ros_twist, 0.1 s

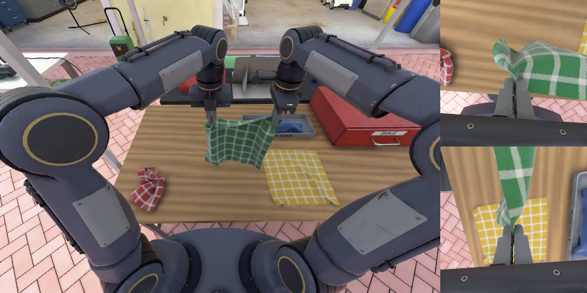R 445 -181 327, 0 0 -100, 100 0 0, 2. L 443 24 327, -1 0 -100, 1 -100 0, 2. Base. Head 0 52. Camera 47 -3 693, 62 0 -78, 0 -100 0

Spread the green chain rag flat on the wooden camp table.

right_twist: {linear: {x: 0.000, y: 0.004, z: 0.001}, angular: {x: 0.00, y: 0.00, z: 0.00}}
right_gripper: {position: 0.000}
left_twist: {linear: {x: 0.000, y: 0.005, z: 0.000}, angular: {x: 0.00, y: 0.00, z: 0.00}}
left_gripper: {position: 0.000}
cmd_vel: {linear: {x: -0.005, y: -0.133}, angular: {z: -0.01}}
head: {pan: 0.00, tilt: 0.00}
